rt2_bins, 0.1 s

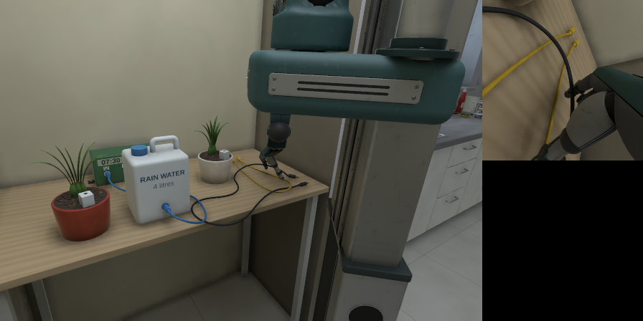R 119 -478 31, -33 -21 -92, 59 -81 -3, 69, tips 15 -10 124, 16 104 124, 7 44 74. Base. Camera 87 574 466, 14 -92 -35, -98 -17 4

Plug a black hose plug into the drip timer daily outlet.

0 128 122 132 131 135 137 66 128 128 128 128 128 128 128 128 128 128 128 128
